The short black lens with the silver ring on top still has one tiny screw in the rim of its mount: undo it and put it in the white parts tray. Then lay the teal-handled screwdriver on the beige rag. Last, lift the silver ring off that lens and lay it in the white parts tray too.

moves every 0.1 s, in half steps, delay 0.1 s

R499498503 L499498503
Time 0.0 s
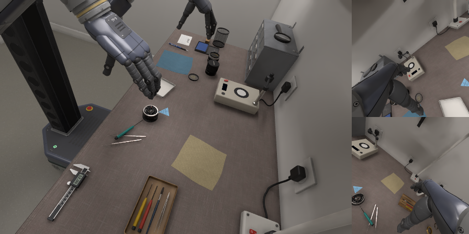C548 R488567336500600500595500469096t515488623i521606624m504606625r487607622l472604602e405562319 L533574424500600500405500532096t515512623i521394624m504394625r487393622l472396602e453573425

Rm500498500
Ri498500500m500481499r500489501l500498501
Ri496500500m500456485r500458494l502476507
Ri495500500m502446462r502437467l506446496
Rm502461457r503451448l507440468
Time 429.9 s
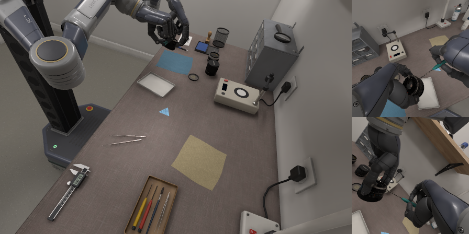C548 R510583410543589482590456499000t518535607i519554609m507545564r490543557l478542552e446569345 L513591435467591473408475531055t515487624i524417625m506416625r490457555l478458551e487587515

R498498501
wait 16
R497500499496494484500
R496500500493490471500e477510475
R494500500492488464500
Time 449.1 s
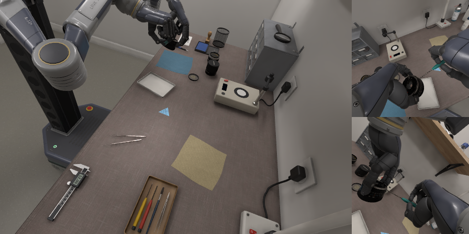C548 R510583410543589482590456499000t518535607i519554609m507545564r490543557l478542552e447571346 L513591435467591473408475531055t514486624i524417625m506416625r490457555l478458551e487588515

Lt505458488
hold
hold
R496498500
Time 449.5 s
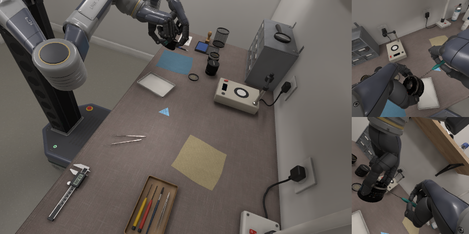C548 R510583410543589482590456499000t518535607i519554609m507545564r490543557l478542552e446571346 L513591435467591473408475531055t515487624i524417625m506416625r490457555l478458551e487588515

R497498497
R496496495
R496496495
hold
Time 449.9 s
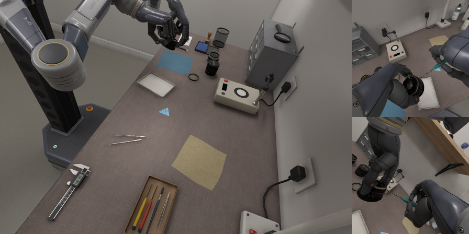C548 R510583409543589482590456499000t518535607i519554609m507545564r490543557l478542552e446571345 L513591435467591473408475531055t515487625i524417625m506416625r490457555l478458551e487588515

R497498497
hold
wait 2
Lt504464491i498518498m500518496
Lt503468493i498516498m500516497
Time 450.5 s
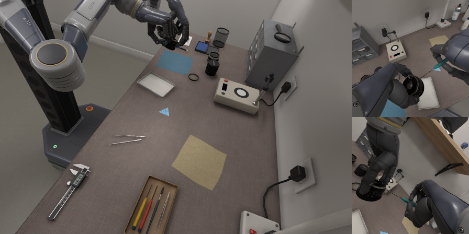C548 R510583409543589482590456499000t518535607i519554609m507545564r490543557l478542552e446571345 L513591435467591473408475531055t515487625i524417625m506416625r490457555l478458551e487588515

Lt502471494i498515498m500515497
Lt502473495i498514499m500513498
Lt502474496i499513499
Lt501475496i499512499m501512498
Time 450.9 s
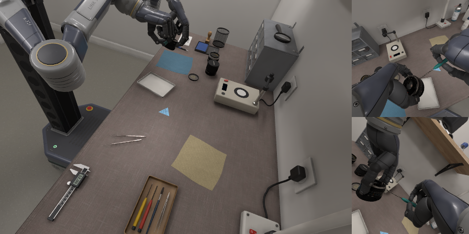C548 R510583409543589482590456499000t518535607i519554609m507545564r490543557l478542552e446571345 L513591435467591473408475531056t516487625i524417625m506416625r490457555l478458551e487588515

Lt501476496i499512499
Lt501477496i498511499m501512498
Lm500511498
Lt501478496
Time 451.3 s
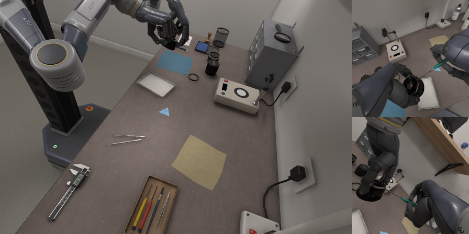C548 R510583409543589482590456499000t518535607i519554609m507545564r490543557l478542552e446571345 L513591435467591473408475531056t516487625i524417625m506416625r490457555l478458551e487588515

hold
Li499511499
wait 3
R498498501
R499500503
hold
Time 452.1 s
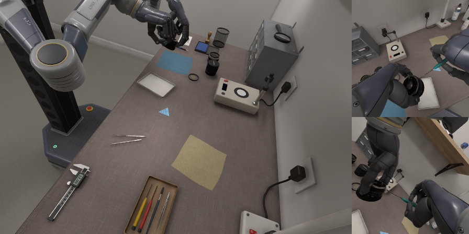C548 R510583409543589482590456499000t518535607i519554609m507545564r490543557l478542552e446571345 L513591435467591473408475531056t516487625i524417625m506416625r490457555l478458551e487588515

hold
R496498501
R497500503
hold
hold
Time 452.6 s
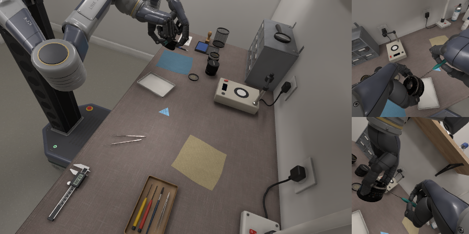C548 R510583410543589482590456499000t518535607i519554609m507545564r490543557l478542552e446571346 L513591435467591473408475531056t516487625i524417625m506416625r490457555l478458551e487588515

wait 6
R498498501
hold
hold
hold
hold
Lt500479497m501511498
hold
hold
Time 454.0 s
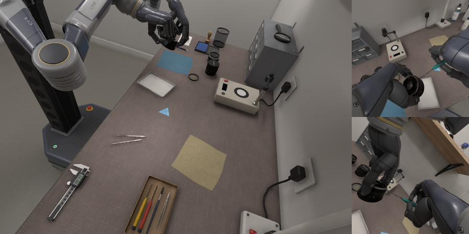C548 R510583410543589482590456499000t518535607i519554609m507545564r490543557l478542552e446571346 L513591435467591473408475531056t515487625i524417625m506416625r490457555l478458551e487588515

hold
hold
Lt502478496i499510499
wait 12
Lt503478497i498510499
hold
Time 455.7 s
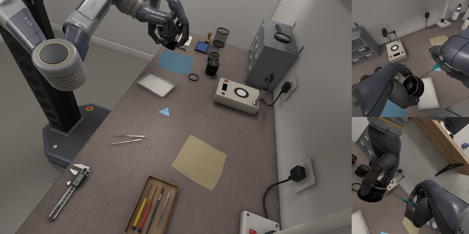C548 R510583410543589482590456499000t518535607i519554609m507545564r490543557l478542552e446571346 L513591435467591473408475531056t515487624i524417625m506416625r490457555l478458551e487588515

hold
R496498501
hold
hold
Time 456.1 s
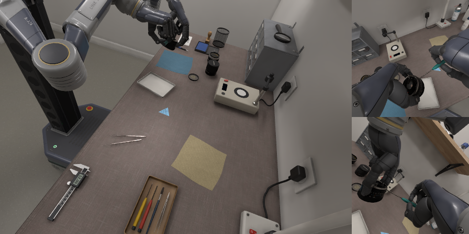C548 R510583410543589482590456499000t518535607i519554609m507545564r490543557l478542552e447571346 L513591435467591473408475531056t516487625i524417625m506416625r490457555l478458551e487588515

hold
R498500501
hold
hold
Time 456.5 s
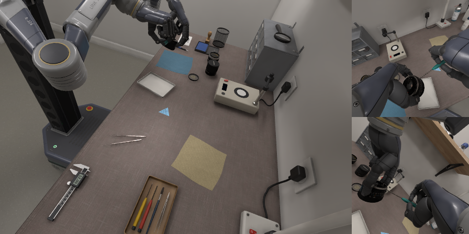C548 R510583410543589482590456499000t518535607i519554609m507545564r490543557l478542552e447571346 L513591435467591473408475531056t516487625i524417625m506416625r490457555l478458551e487588515

hold
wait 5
R496498500496494484500 Lt500478497
R496500500493490471500e475512475
R494500500492488464500
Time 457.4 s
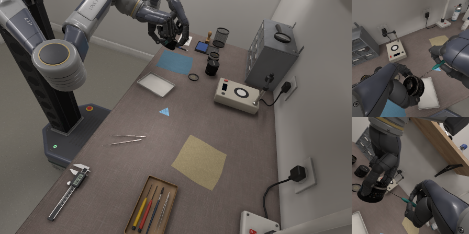C548 R510583410550585481586450503000t518535607i519554609m507545564r490543557l478542552e444573343 L513591435467591473408475531056t515487625i524417625m506416625r490457555l478458551e487587515

R494500500492486464500
R496500500492486464500e465518473
R496500500492488464500
R496500500493488466500 Lt503478497m500511498
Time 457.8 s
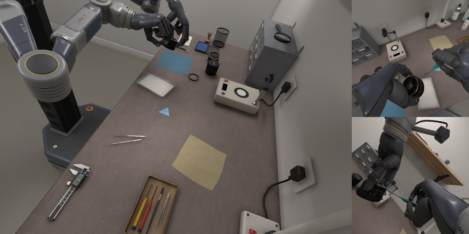C548 R510582410572567483569429514000t518535607i519554609m507545564r490543557l478542552e437577338 L513591435467591473408476531056t515487625i524417625m506416625r490457555l478458551e487588515

R496500500493486466500
R496500500492486464500e462520481
R497500499492488464500
R497500499492488464500e471514486
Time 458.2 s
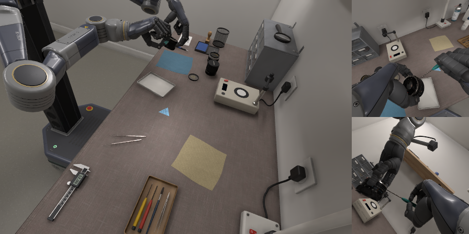C548 R510582410589545488546415524000t518535607i519554609m507545564r490543557l478542552e429582334 L513591435467591473408475531056t515487625i524417625m506416625r490457555l478458551e487588515

R496500500492486464500
R496500501492486464500
R498500501492488464500e494500496
R498500501490488465500
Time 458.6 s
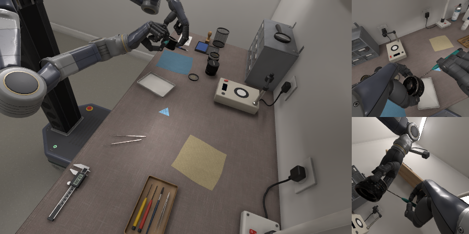C548 R510582411598519495520407532000t518535607i519554609m507545564r490543557l478542552e425584332 L513591435467591474408475531056t516487625i524417625m506416625r490457555l478458551e487588515

R496498501490486465500
R496498500492486464500
R497500499492486464500
R498500501492488464500
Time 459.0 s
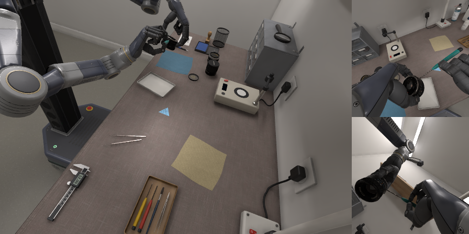C548 R510581411600493505491408538000t518535607i519554609m507545564r490543557l478542552e427582333 L513591435467591473408475531056t516487625i524417625m506416625r490457555l478458551e487588515

R496500501492488464500
R496500501492486464500
R498500501492486464500
R500500500493488466500
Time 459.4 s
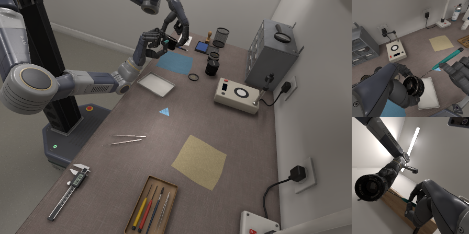C548 R510580411593467516463417541000t518535607i519554609m507545564r490543557l478542552e432582336 L513591435467591473408475531056t516487625i524417625m506416625r490457555l478458551e487587515

R498500501492488469500
R498500501494492481500 Lt501478497
hold
hold
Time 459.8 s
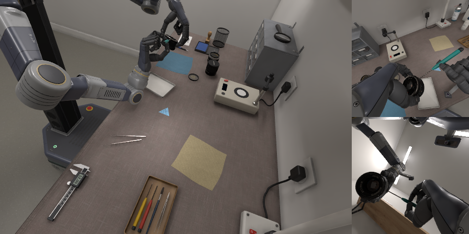C548 R510580412584451525446427541000t518535607i519554609m507545564r490543557l478542552e436582340 L513591435467591473408475531056t515487625i524417625m506416625r490457555l478458551e487587515

hold
hold
hold
R497498499
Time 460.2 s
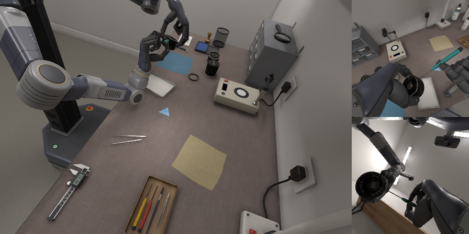C548 R510580411584452524446427542000t518535607i519554609m507545564r490543557l478542552e436583340 L513591435467591473408475531056t515487625i524417625m506416625r490457555l478458551e487588515

hold
R497496497
hold
R497498497
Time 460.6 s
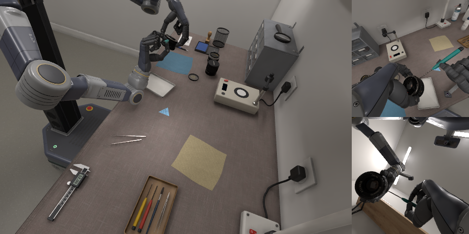C548 R510580411584452524446427542000t518535607i519554609m507545564r490543557l478542552e436582339 L513591435467591473408475531056t515487625i524417625m506416625r490457555l478458551e487587515

R496496495
R495496493
R497496493501502502500
R498494494504508516500
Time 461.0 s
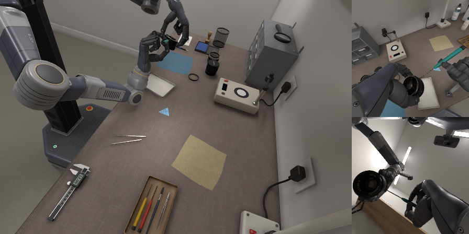C548 R509579410585452524447426542000t518535607i519554609m507545564r490543557l478542552e435582338 L513591435467591473408475531056t515487625i524417625m506416625r490457555l478458551e487587515

R499494496508514536500
R497494497512520556500e455490464
R499492496514524568500
R499494496514522568500e447514476
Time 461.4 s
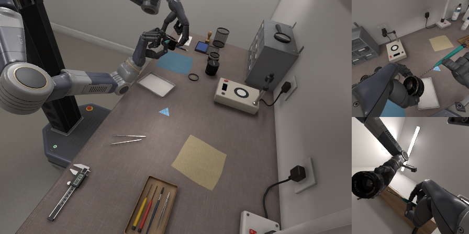C548 R510579408599487508485410540000t518535607i519554609m507545564r490543557l478542552e426580331 L513591435467591473408475531056t515487625i524417625m506416625r490457555l478458551e487588515

R499496498514520561500e445546492
R499496498512520556500e454566510
R499494498513518553500e481552518
R501494497512516551500
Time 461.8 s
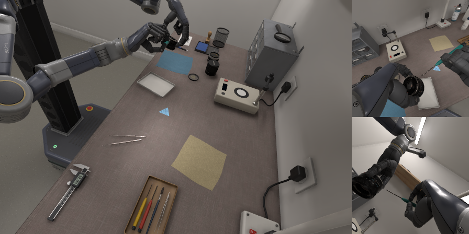C548 R511580407595531494531410530000t518535607i519554609m507545564r490543557l478542552e417591332 L513591434467591473408475531056t515487625i524417625m506416625r490457555l478458551e487588515

R502496499510516552500
R503498497511518554500e562472520
R505500496511522560500e568496542
R503502497513522564500
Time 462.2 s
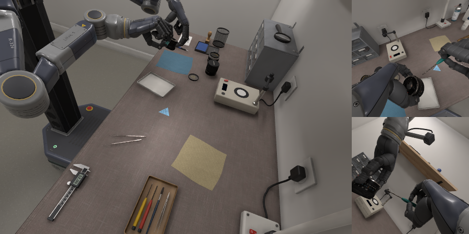C548 R511580405573567486568429516000t518535607i519554609m507545564r490543557l478542552e429587337 L513591434467591474408475531056t515487625i524417625m506416625r490457555l478458551e487587515

R500502500513518559500
R501500497511516549500
R512510491506510530500
R526522483
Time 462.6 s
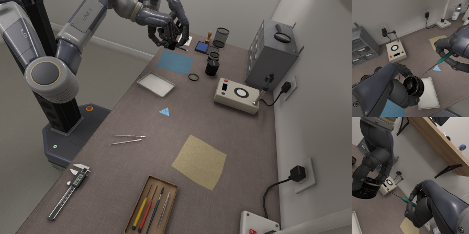C548 R512583405543589485590457503000t518535607i519554609m507545564r490543557l478542552e441581344 L513591435467591473408475531056t515487625i524417625m506416625r490457555l478458551e487587515

R542536477
R554546474
R557550481
R558550490
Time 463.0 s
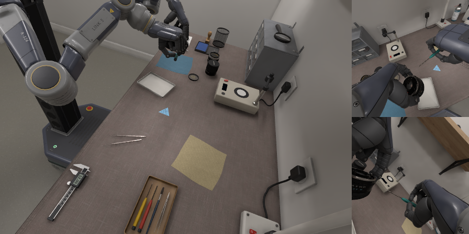C548 R523592400542589485591458502000t518535607i519554609m507545564r490543557l478542552e439586344 L513591434467591474408476531056t515487625i524417625m506416625r490457555l478458551e487587515

R551544499e507510512
R540536503
R529526503
R520522503
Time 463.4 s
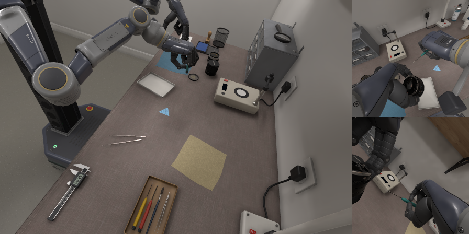C548 R533601400542589485590457502000t518535607i519554609m507545564r490543557l478542552e440588347 L513591435467591473408475531056t515487625i524417625m506416625r490457555l478458551e487588515

R516516502
R512512502
R507506501
R501502502
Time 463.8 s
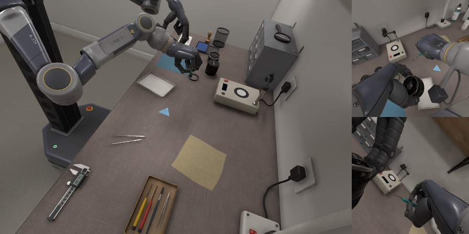C548 R536604400543589485590457502000t518535607i519554609m507545564r490543557l478542552e441589348 L513591435467591473408475531056t515487625i524417625m506416625r490457555l478458551e487588515

hold
hold
hold
R497498499
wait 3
Re506480493
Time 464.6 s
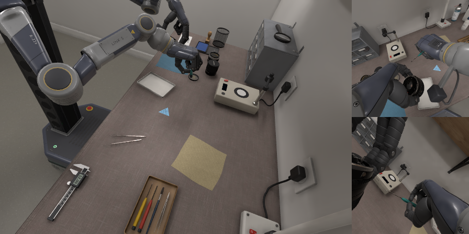C548 R536604401543589485590457502000t518535607i519554609m507545564r490543557l478542552e441589348 L513591435467591473408475531056t515487625i524417625m506416625r490457555l478458551e487588515

Re507466486
Re509460486
hold
hold
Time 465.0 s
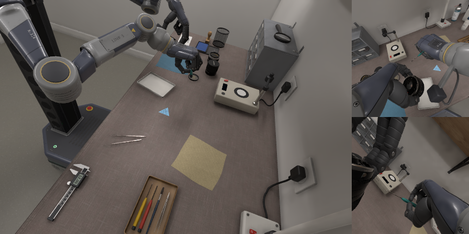C548 R536604401543589485590457502000t518535607i519554609m507545564r490543557l478542552e442582345 L513591435467591473408475531056t515487625i524417625m506416625r490457555l478458551e487588515

hold
R480482497500504500500
R459466495497506499500e495486487
R443452497497504499500e493478483
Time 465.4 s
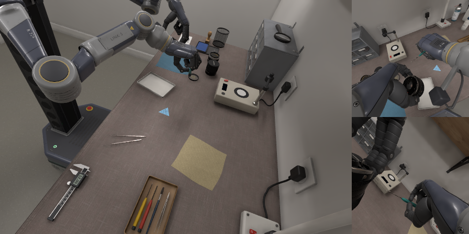C548 R532601400543589483590457500000t518535607i519554609m507545564r490543557l478542552e441581344 L513591435467591473408475531056t515487625i524417625m506416625r490457555l478458551e487588515

R435444500497504499500
R431442506
R435446515
R445454520e510480503
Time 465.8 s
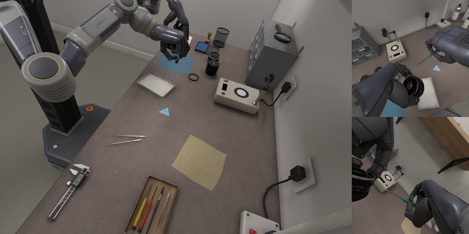C548 R518589401543588482590456499000t518535607i519554609m507545564r490543557l478542552e440577341 L513591435467591473408475531056t515487625i524417625m506416625r490457555l478458551e487588515

R456464524e516476507
R467476524
R475484523
R482490520
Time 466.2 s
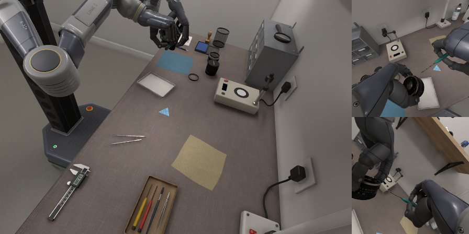C548 R511583406543588482590456499000t518535607i519554609m507545564r490543557l478542552e444573343 L513591435467591473408475531056t515487625i524417625m506416625r490457555l478458551e487588515

R485494517
R492496512
R497500510
R500502506
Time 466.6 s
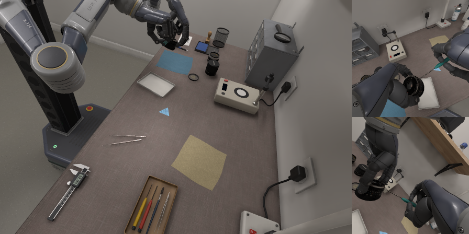C548 R509582409543588482590456499000t518535607i519554609m507545564r490543557l478542552e446573345 L513591435467591473408475531056t515487625i524417625m506416625r490457555l478458551e487588515

hold
R497500503
R497500503
hold
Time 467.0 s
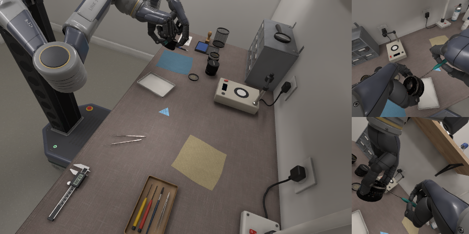C548 R510583410543589482590456499000t518535607i519554609m507545564r490543557l478542552e446573346 L513591435467591473408475531056t515487625i524417625m506416625r490457555l478458551e487588515

Lt503478496i500510499
hold
hold
hold
